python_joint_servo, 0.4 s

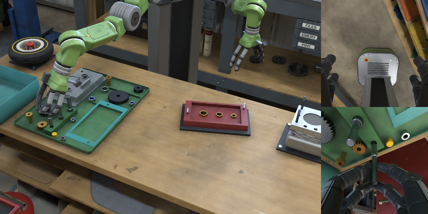R joints 63 62 -2 40 142 86 91, 366 -876 107, 1 -50 -86, 100 2 0, 4, tips 19 -9 147, 18 10 146, -18 5 146, -18 -6 146. L joints -26 -38 82 65 126 141 -118, 386 46 31, 0 0 -100, 0 -100 0, 126, tips 18 74 147, 18 -74 147, -18 -74 147, -18 74 147. Torso joints 678. Base. Camera 1546 -1172 984, -67 44 -60, 54 84 2
right.servo_j([1.099, 1.075, -0.035, 0.704, 2.473, 1.506, 1.595])
right.gripper.move(0.004)
right.move_thumb(0.019, -0.009, 0.147)
right.move_index(0.018, 0.010, 0.146)
right.move_middle(-0.018, 0.005, 0.146)
right.move_ring(-0.018, -0.006, 0.146)
left.servo_j([-0.456, -0.664, 1.434, 1.139, 2.190, 2.458, -2.067])
left.gripper.move(0.126)
left.move_thumb(0.018, 0.074, 0.147)
left.move_index(0.018, -0.074, 0.147)
left.move_middle(-0.018, -0.074, 0.147)
left.move_ring(-0.018, 0.074, 0.147)
torso.move(0.678)
base.move(0.000, 0.000, 0.000)

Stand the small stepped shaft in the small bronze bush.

right.servo_j([1.038, 0.905, 0.113, 0.920, 2.339, 1.776, 1.501])
right.gripper.move(0.000)
right.move_thumb(0.019, 0.005, 0.140)
right.move_index(0.018, -0.010, 0.136)
right.move_middle(-0.018, -0.013, 0.136)
right.move_ring(-0.018, 0.012, 0.137)
left.servo_j([-0.454, -0.663, 1.434, 1.138, 2.191, 2.457, -2.068])
